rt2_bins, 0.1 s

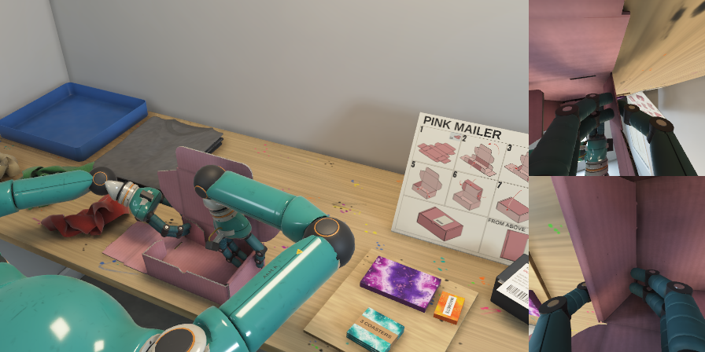R 505 -103 42, 15 -24 -96, 7 97 -23, 38, tips 0 -29 146, 12 27 147, -12 25 147. L 545 94 49, 21 -87 -44, 96 11 24, 0, tips 0 6 145, 12 -12 146, -12 -10 143. Base. Camera -320 -630 954, 71 41 -57, 47 -88 -4

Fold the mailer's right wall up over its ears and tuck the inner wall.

0 128 128 128 130 128 127 192 128 132 126 128 125 127 128 127 127 128 128 128 128 128 128 254 128 128 128 128 128 128 128 128 128 128 128 128
